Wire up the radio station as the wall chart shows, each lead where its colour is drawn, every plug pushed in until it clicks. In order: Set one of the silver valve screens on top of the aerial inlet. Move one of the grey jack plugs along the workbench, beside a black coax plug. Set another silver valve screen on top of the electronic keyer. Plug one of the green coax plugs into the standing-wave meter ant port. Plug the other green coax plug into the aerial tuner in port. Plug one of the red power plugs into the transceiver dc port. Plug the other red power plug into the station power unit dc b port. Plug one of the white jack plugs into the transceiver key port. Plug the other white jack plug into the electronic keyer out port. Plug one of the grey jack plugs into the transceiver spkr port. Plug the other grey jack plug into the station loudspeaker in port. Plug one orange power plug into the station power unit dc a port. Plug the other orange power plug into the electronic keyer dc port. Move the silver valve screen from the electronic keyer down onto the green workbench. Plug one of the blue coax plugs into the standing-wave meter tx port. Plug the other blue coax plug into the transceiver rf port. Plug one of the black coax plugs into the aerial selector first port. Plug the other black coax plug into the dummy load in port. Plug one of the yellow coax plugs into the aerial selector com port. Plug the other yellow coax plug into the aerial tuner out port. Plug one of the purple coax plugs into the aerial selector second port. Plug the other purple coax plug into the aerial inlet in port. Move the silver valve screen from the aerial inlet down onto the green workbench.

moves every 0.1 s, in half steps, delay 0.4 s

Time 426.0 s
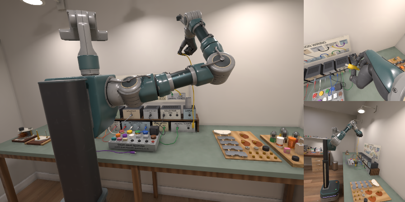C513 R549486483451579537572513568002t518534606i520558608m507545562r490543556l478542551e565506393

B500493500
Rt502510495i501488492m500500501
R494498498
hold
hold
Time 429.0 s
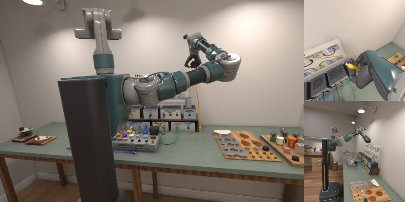C513 R564508513456578545584517552002t519534606i519557607m507545563r490543556l478542551e577506405

R476602470485518499500t501511495m500500501l501500500
R468602470485518499500
R454598473485518499500e500508506
R447594477487520502500
R438588482490520503500t501512494i503488492m500499501r500499501l500499501
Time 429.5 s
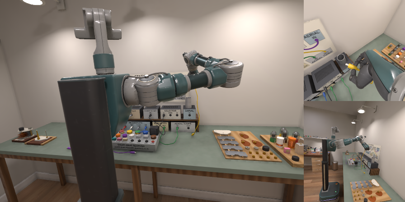C513 R565536510464583543591521536003t519534606i518558607m507546561r490544555l477543550e578512402

R433590485492522504500t501511495i502489493
R429588490496522505500
R427586497498524506500
R428584511499524504500
R431582522499524504500e472520579
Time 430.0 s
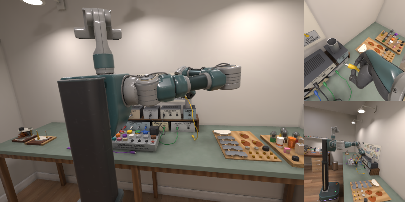C513 R555561504470587539595525517003t519534606i518558607m507546562r490544555l478542550e578516404

R438580537500526506500e463522587
R448574552500526506500
R464564559501524504500
R480548563501520504500t501512494i503488493
R495534556501516503500t501515492i503485491
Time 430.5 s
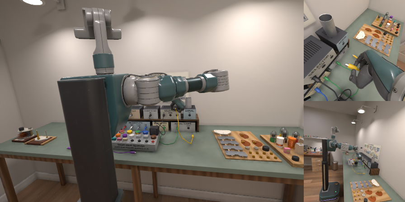C513 R536586506475587542595530494002t519534606i518558607m507545563r490543556l478541551e571522425

R502520543501510503500t502518490i504483488
R501508522t503520488i503481486
R500500506t502516491i503484489m500501499r500501499l501501499
Rt501511494i502488493
Rt501511495i502489494
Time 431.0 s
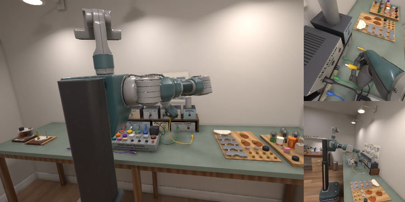C513 R530599520480586546592533478002t518534606i520558608m507545563r490543556l478541551e562528439

hold
Rt503511495i497489493l500500501
hold
hold
hold
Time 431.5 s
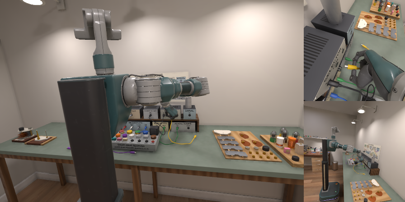C513 R530600523480586547591534476002t517534606i521557607m507546562r490544555l478542550e561529441

hold
hold
hold
hold
hold
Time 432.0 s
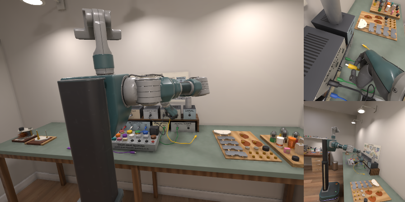C513 R530600523480586547591534476003t518534606i519558607m507546562r490544555l478542551e561529441

R494504511496496501500
R492508523490494503500
R492506529489494502500
R496504524493496502500e479498524
R498500516
R500498511
R502498507500500500500
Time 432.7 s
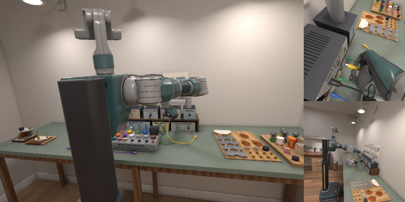C513 R530601525478587544591534477003t518534606i519557607m507546562r490544555l478542551e559530443

R500498506
R497498508
R497498509
Rt502513493m500499501r500499501
Rt502515491i503485491
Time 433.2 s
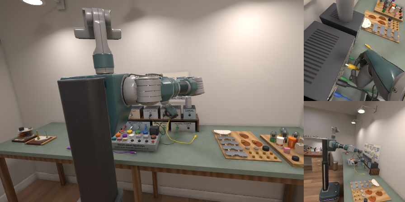C513 R530602530477588540591534478003t518534606i519557607m507546562r490544555l478542551e556529446

R497498503t503518490i504483489
Rt503520488i504481487
Rt504522486i505479485
Rt504524484i506477483
Rt504524485
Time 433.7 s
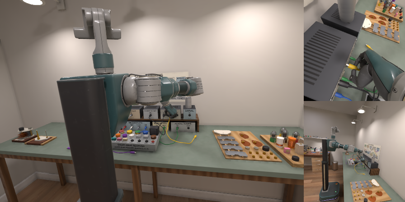C513 R530602531477588540591534478002t518534606i519558607m507545563r490543556l478542551e555530447

hold
hold
R499496504t504525484i506476482
R497496508t504525483
R498496512
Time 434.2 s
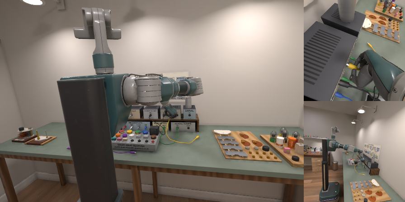C513 R529602531477588540591534478001t518535605i518558607m507545563r490543556l478542551e555530447

R497496514i506476481
R497496514
R498494516
R498494518
R497494520
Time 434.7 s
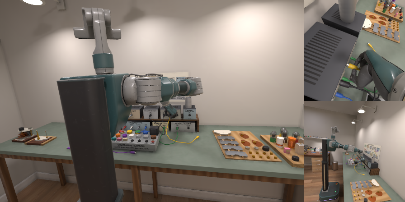C513 R530602532477589540591534477001t518535605i518558607m507545563r490543556l478542551e554530448

R497496520
hold
hold
R498494518
R496494522
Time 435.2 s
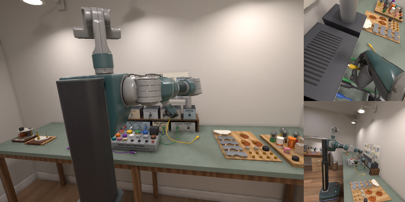C513 R530602532477589540591534477001t516536605i518558607m507545563r490543556l478542551e553530449

R496494524
R493496519
hold
hold
hold
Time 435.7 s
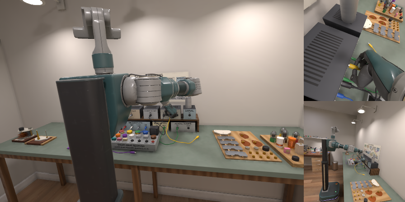C513 R530602534477589540591534477000t516536604i518559607m507545563r490543556l478542551e553530449

hold
R497498508t503513493i503485492
R500500500t500499500i500499500
R500500500i500501500
Rt500498500
Rt500498500i500500499
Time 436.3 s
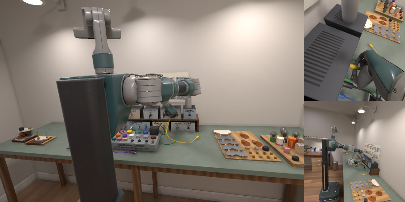C513 R530602534477589540591534477000t516537604i518559607m507545563r490543556l478542551e553530450

Rt500497501i500501500
Rt500493502i499505500m500499504r500500503l501498502
Rt501492502i499506500m500498507r500499504l500499502
Rt501496501i499504500m500498507r500497505l500499504
Ri500501500m499500506r500498505l500499503
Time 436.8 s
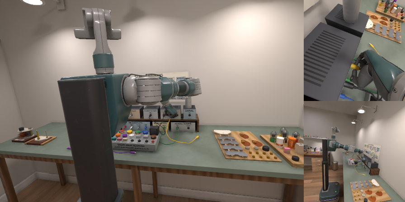C513 R530603534477588540591534478004t516534604i518561607m507545563r490543556l478542551e553530449

R499498496t501501500m499501505r500500504l501498505
Rr500501503
Rr500500502l501499503
Rr500500502
Rr500499501l500500501
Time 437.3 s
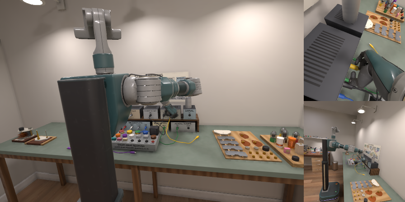C513 R530602534477588540591534478013t516527606i517567607m506543572r490540562l478540555e554530449

Rr500499501
R507496487t500499500i500501500
R526488469
R545492450e544486454
R561510437
R575532427498506493500
R570540427500514487500
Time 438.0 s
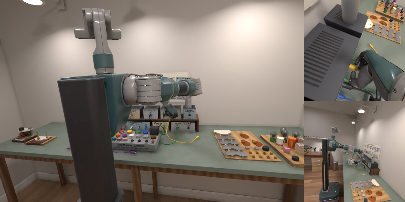C513 R531602533477588540591534478013t517528606i517567607m506544574r490540566l479539559e555530448

R560540432501520479500
R557540433500522475500
R559540434499524474500e512510477
R563542431498524476500e509514482
R562540433498522476500e509514480
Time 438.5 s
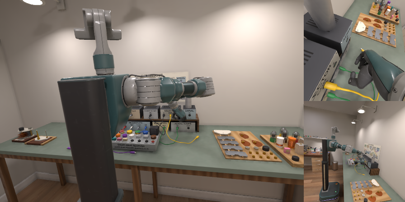C513 R546606518482589542592531474014t517526606i517568607m506544574r490540566l479539559e566530434

R558538438497520478500e508528477
R548530447497518480500e504544476
R537524460497514484500e503548473
R523516472498510489500e503532480
Re501516492
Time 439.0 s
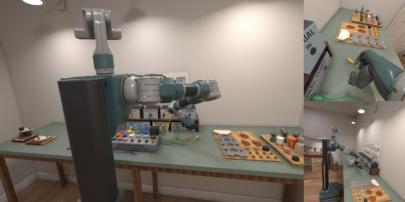C513 R563617501509590542589511456014t517527606i517568607m506544574r490540566l479539559e569533428

hold
hold
hold
hold
hold
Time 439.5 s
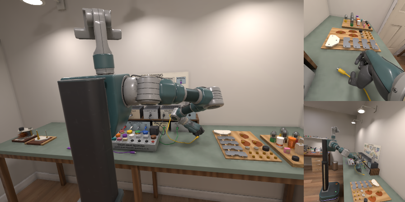C513 R573622492525589538584499447014t517527606i517568607m506544574r490540566l479539559e570542423

R497498501
hold
R496498501
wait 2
R502514511502508501500
R508530524502516501500e476536526
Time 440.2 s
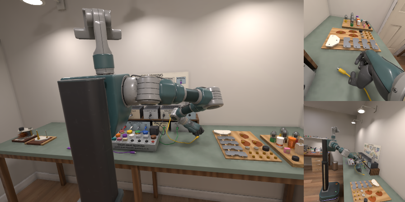C513 R573622493525589538585499447014t517527606i517568607m506544574r490540566l479539559e570542423

R510542531500520500500e466552530
R509546529500520500500e463550532
R507542522502514501500e468538529
R504536514502508501500
R502528505
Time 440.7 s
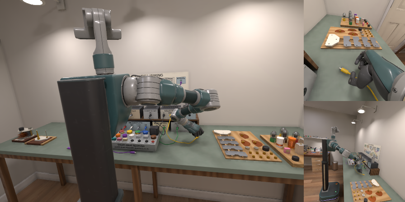C513 R574626496527589537580500441014t517527606i517568607m506544574r490540566l479539559e568545426

R501520503
R500510500501500498500
hold
hold
hold
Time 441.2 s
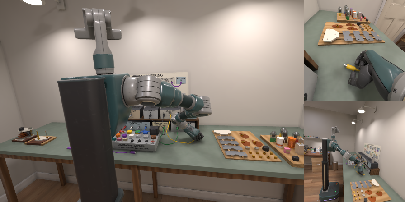C513 R576636501529589534575501434014t517527606i517568607m506544574r490540566l479539559e561554432

hold
hold
hold
R499498497
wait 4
R498500499
R498502499
hold
R499502497
hold
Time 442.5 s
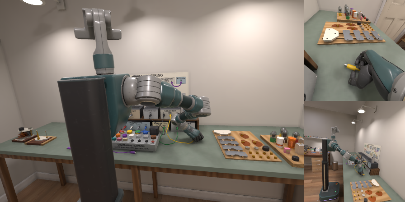C513 R576637500530589534575500434014t517527606i517568607m506544574r490540566l479539559e560555432

Rt500505500i500495500
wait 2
Ri501495501
hold
Rt500501500i501495500
Rt500502501i500495500
